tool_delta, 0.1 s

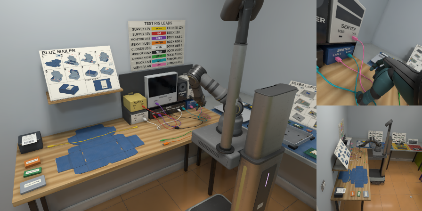R 329 666 1484, -14 90 41, 76 -16 63, 43, tips 13 1 100, 13 78 102, 6 36 62. Base. Camera 753, 0 40 92, 100 1 0

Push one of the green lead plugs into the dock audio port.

R484523500501489479502t500498501i500501500m500500500 B500500500
